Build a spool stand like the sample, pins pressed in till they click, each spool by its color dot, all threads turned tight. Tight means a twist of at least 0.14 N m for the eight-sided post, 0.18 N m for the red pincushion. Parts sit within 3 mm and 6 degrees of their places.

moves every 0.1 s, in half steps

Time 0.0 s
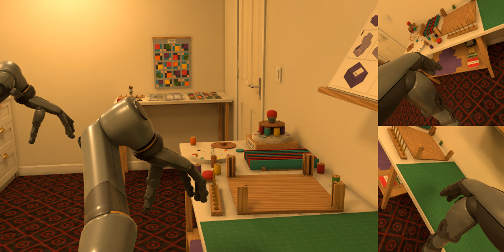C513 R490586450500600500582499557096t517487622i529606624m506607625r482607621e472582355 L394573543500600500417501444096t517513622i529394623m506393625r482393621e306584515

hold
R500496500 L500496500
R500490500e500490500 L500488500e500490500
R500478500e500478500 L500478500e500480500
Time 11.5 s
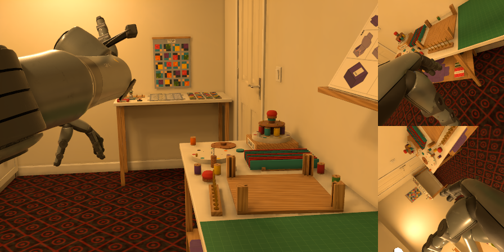C513 R456508467475459588525584547096t517487622i529606623m506607625r482607621e460514326 L426578505500600500417500444096t517513622i529394623m506393625r482393621e322509516

R466640473449460379500e492488493
R488646459447460385500e491488492
R508642447448460394500e491490492
R529632437446462402500e491490492
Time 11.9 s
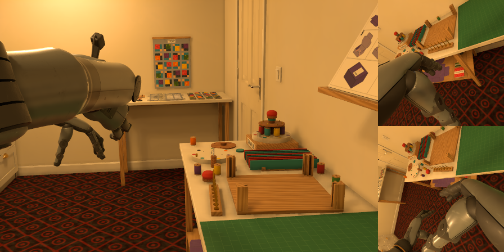C513 R451542459443529577577553536096t517487622i529606623m506607625r482607621e458512324 L426578505500600500417500444096t517513622i529394623m506393625r482393621e322509516

R545620430445464412500e493492495
R556604426445466421500e493492492
R563586425448470431500e493494492
R564568426452474440500e493494492
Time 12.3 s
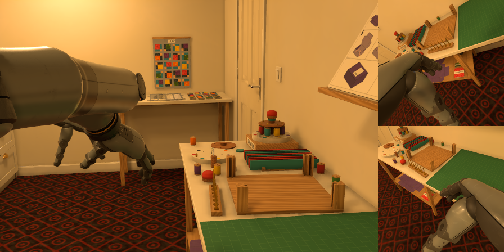C513 R464567442463583542588517543096t517487622i529606623m506607625r482607621e456511322 L426578505500600500417500444096t517513622i529394623m506393625r482393621e322509516

R561554430455478450500e494494494
R556538437459482457500e496494498
R548528447466484464500e496496498
R538518457472488472500
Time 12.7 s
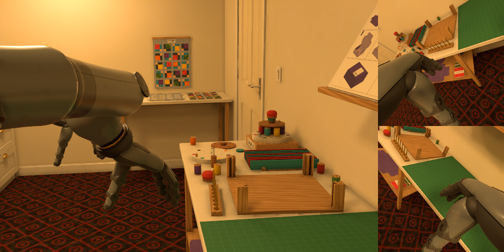C513 R477576427490599511585503553096t517487622i529606623m506607625r482607621e455510321 L426578505500600500417500444096t517513622i529394623m506393625r482393621e322509516

R529512467479492480500
R520506479486496487500
hold
R502500499
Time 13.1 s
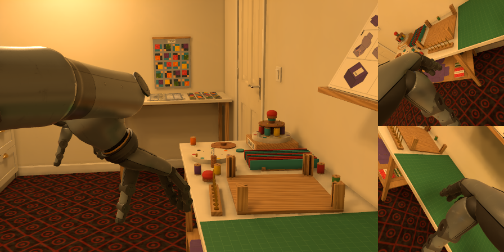C513 R482578422500600500583500556096t517487622i529606623m506607625r482607621e454510321 L426578504500600500417500444096t517513622i529394623m506393625r482393621e322509516

hold
hold
hold
B503500504
B509500512
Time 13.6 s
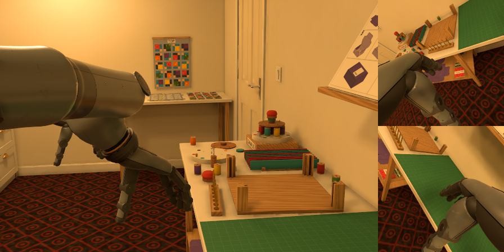C513 R482578423500600501582500557096t517487622i529606623m506607625r482607621e455510321 L426578505500600500417500444096t517513622i529394623m506393625r482393621e322509516

B516500522
L501502506 B523501531
B529501538
R500502504 L500502504 B535501545
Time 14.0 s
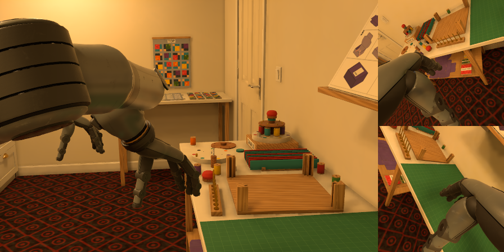C513 R488578442500600501577500564096t517487622i529606623m506607625r482607621e468510335 L423578519500600500423500436096t517513622i529394623m506393625r482393621e319509518

B540502551
L500502500500498500500 B545503559
R500500504 L499502503 B550503565
B554503567
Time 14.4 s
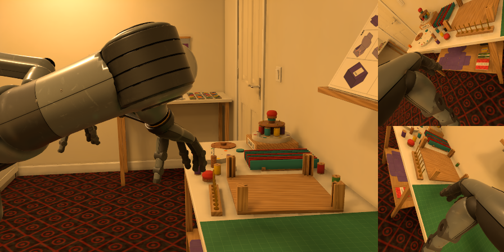C513 R492578478500600500564500577096t517487622i529606623m506607625r482607621e491510369 L415578542500600500437500423096t517513622i529394623m506393625r482393621e313509523

B557504572
R498500501499498498500 B560504578
B563505581
L497500502 B564505581
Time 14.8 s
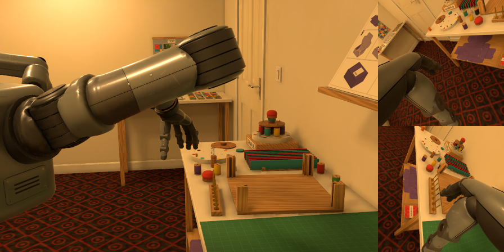C513 R488578526500600500543500590096t517487622i529606623m506607625r482607621e512510418 L398578570500600500457500410096t517513622i529394623m506393625r482393621e304509528

R498500504 B565505583
B565505582
B564505582
B563506581
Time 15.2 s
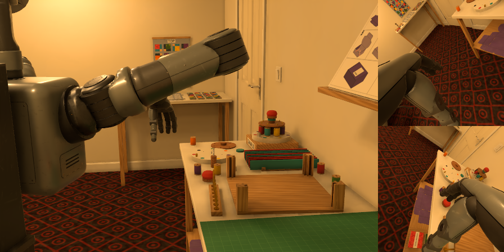C513 R471579575500600500519500598096t517487622i529606623m506607625r482607621e522510476 L373578595500600500480500402096t517513622i529394623m506393625r482393621e293509530

B561505578
B559505573
B556504569
B552504565
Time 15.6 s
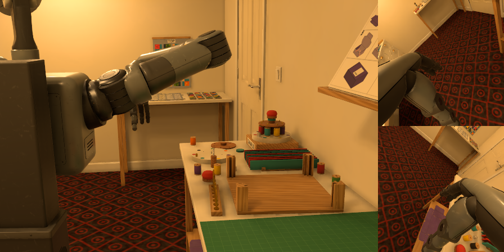C513 R446579614500600500497500600096t517487622i529606623m506607625r482607621e517510530 L346579611500600500503500400096t517513622i529394623m506393625r482393621e282509530

R501498497 B547504558
B542503553
L500498496 B537503545
B532502538
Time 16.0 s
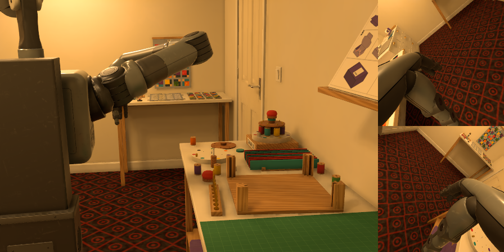C513 R424579637500600500481500598096t517487622i529606623m506607625r482607621e507510568 L325579619500600500519500402096t517513622i529394623m506393625r482393621e275509528

R502498496 L503498498 B526502531
B519502521
B512501513
R506498494501502502500 L504496495 B506501505
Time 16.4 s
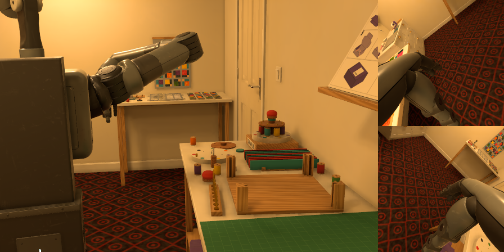C513 R414579646500600500475500597096t517487622i529606623m506607625r482607621e500510584 L317579622500600500525500403096t517513622i529394623m506393625r482393621e271509528

B503501499
R502498496500500500500 L503498498 B504501493
R500500500 B509501485
B514501475
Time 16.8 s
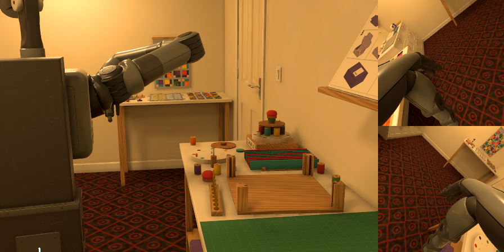C513 R417578647500600500478500598096t517487622i529606623m506607625r482607621e501510585 L320578625500600500522500403096t517513622i529394623m506393625r482393621e271509532

B520501465
R502502503 L501502506500502500500 B524500454
B528499443
R504500500 B531499434
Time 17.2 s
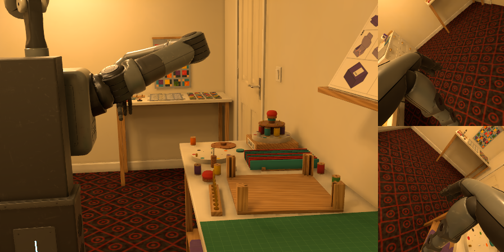C513 R430578655500600500489500599096t517487622i529606623m506607625r482607621e505510583 L330578644500600501510501401096t517513622i529394623m506393625r482393621e272509554

L504500500 B535498429
B539497424
B542496418
R504502502 L502500503 B545496416
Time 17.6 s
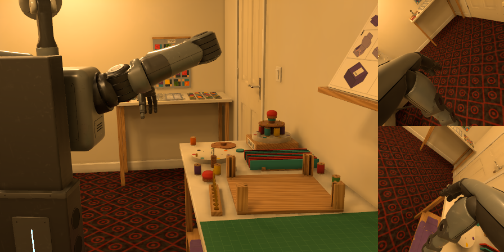C513 R455578662500600500509500600096t517487622i529606623m506607625r482607621e514510577 L356579671500600500490500400096t517513622i529394623m506393625r482393621e279509593

B547495413
B549495412
B550494411
B551494412
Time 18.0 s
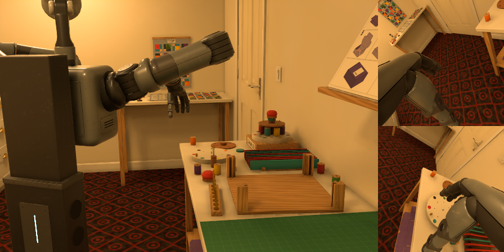C513 R488578663500600500534500594096t517487622i529606623m506607625r482607621e523510566 L394578697500600500466500406096t517513622i529394623m506393625r482393621e300509640

R502500499500502500500 B552494411
R502500499 B552494414
B551494416
B550494419
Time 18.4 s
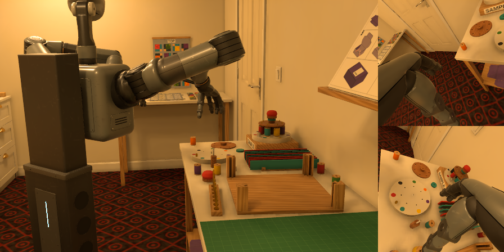C513 R521579656500600500558500582096t517487622i529606623m506607625r482607621e530510553 L439579714500600500442500418096t517513622i529394623m506393625r482393621e333509683

B548494423
L500498496500500500500 B547495427
B544495432
B542496436
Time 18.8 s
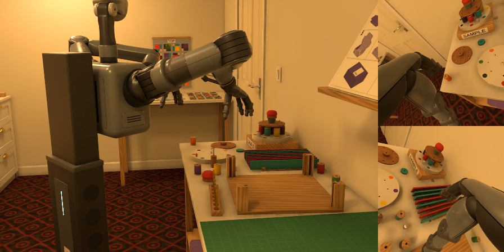C513 R548578643500600500575500566096t517487622i529606623m506607625r482607621e533510541 L482578718500600500425500434096t517513622i529394623m506393625r482393621e372509712

B538496439
L497498499 B535496446
R497498499 B531497451
B527497460
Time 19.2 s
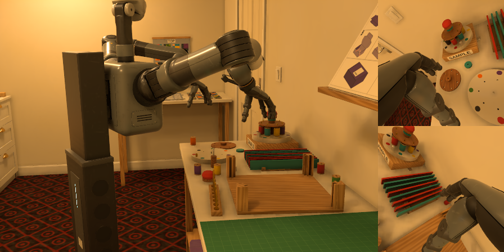C513 R566579629500600500585500552096t517487622i529606623m506607625r482607621e534510530 L514578714500600500415500448096t517513622i529394623m506393625r482393621e407509729

L497500499 B523498468
B519498475
R498498501500498500500 B515498483
R497498502 L497498502 B510498488
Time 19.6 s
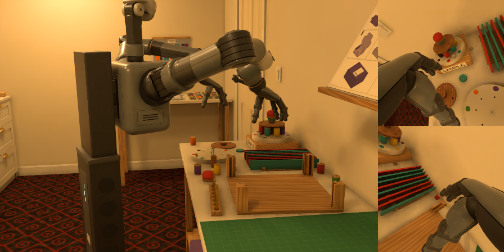C513 R575578622500600500589500546096t517487622i529606623m506607625r482607621e534510526 L529579711500600500411500455096t517513622i529394623m506393625r482393621e426509735

B505498495
L496498500
hold
hold
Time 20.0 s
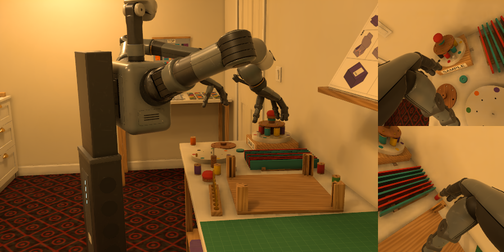C513 R574578623500600500589500546096t517487622i529606623m506607625r482607621e535510526 L529578712500600500411500455096t517513622i529394623m506393625r482393621e427509736

hold
R503502501
hold
hold
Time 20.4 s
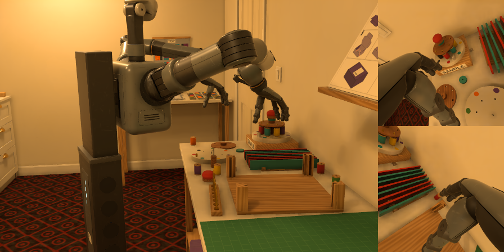C513 R575578622500600500589500545096t517487622i529606623m506607625r482607621e535510526 L530578712500600500411500455096t517513622i529394623m506393625r482393621e428509736

hold
hold
hold
B500500500
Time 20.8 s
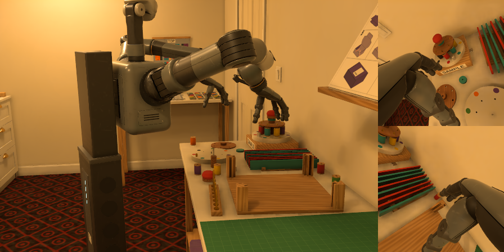C513 R575578622500600500589500545096t517487622i529606623m506607625r482607621e534510526 L530578711500600500411500455096t517513622i529394623m506393625r482393621e428509736

Lr501508501
Lr503537497
Lr505562472
Lr504554453
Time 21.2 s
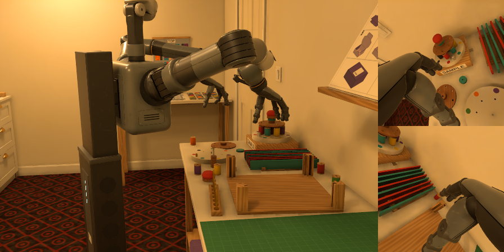C513 R575578622500600500589500545096t517487622i529606623m506607625r482607621e534510526 L530578712500600500411500455096t517513622i529394623m506393625r487447606e428509736

Lr501527452
hold
Lr500500490
Lr500499497
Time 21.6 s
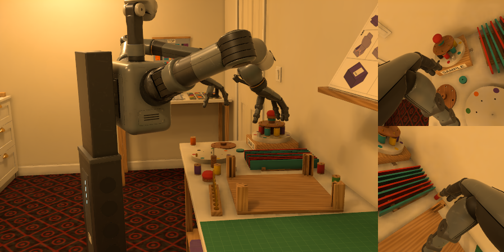C513 R575578622500600500589500545096t517487622i529606623m506607625r482607621e534510526 L530578712500600500411500455096t517513622i529394623m506393625r487460567e428509736

hold
Rr501492501
Rr503463497
Rr505438472
Rr504447451
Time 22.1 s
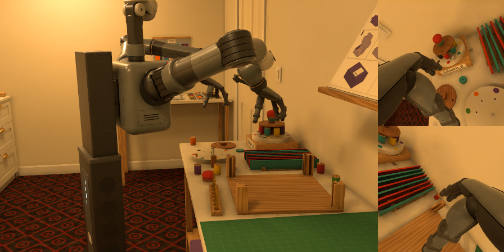C513 R575578622500600500589500545096t517487622i529606623m506607625r487553606e534510526 L530578712500600500411500455096t517513622i529394623m506393625r487459567e428509736

Rr501473456
Rr500494476
Rr500498492
Rr500500495
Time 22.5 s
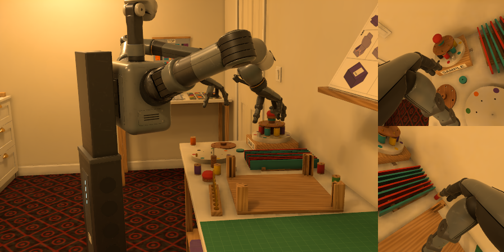C513 R575578622500600500589500545096t517487622i529606623m506607625r487539570e534510526 L530578712500600500411500455096t517513622i529394623m506393625r487459567e428509736

R513504499500506500500t500505501i499495501m500494500r500501496 L499504494500492500500t500495502i499505501m500506500
R536512498500518500500t500511502i499489501m500489500 L498514480500476500500t500489502i499511501m500511500
R564524495500532500500t500514502i499489501m500488500 L498524464500458500500t500489502i499511501m500512500
R590534492500544500500t500511501i499488500m500488500 L498532453500442500500t500490500i499512500m500512500
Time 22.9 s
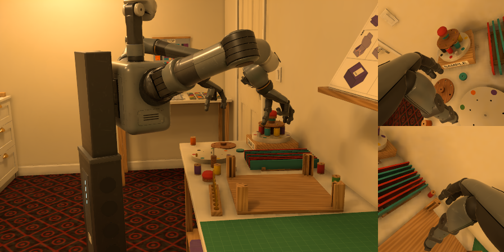C513 R584582622500600500596500529080t517498624i528594625m506595625r487540567e538510529 L529582706500600500423500436081t517502624i528406625m506405625r487459567e435508736

R604538493500550500500t500507500i499489500m500488500 L497536446503432501500t500490500i499512500m500512500
R607540494499552498500i499489500m500488500 L496538445503430501500t500490500i499511500m500512500e627488473
R607538494499552498500t500503498i499489500m500488500 L495540443500430500500t500489500i499510500m500511500e629498460
R607536494499552498500t500509499i500496500m500495500 L495540443500428500500t500490500i500505500m500505500
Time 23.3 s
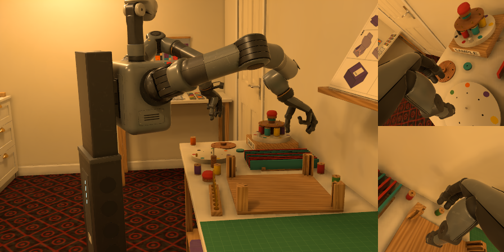C513 R608590621499600500600501492059t517505624i527580625m506580625r487540567e547512543 L528590694500600500465500406054t517490624i527420625m506419625r487459567e460506731

R591532494501546497500t500511500i500495500m500495500 L493538444500430500500t500502500i500501500m500501500
R569524495501536497500t500504500e525518555 L494538446500430500500t500489499i499507499m500507499r500500499
R542514497499522498500t501519498i499487498m500487497r500500498e514506540 L493538444500430500500t500500499i500502500m500502500r500501500
R518504499499510498500t500503500i500499500m500499500r500500499e507504519 L493538444500430500500t500497500m500501500
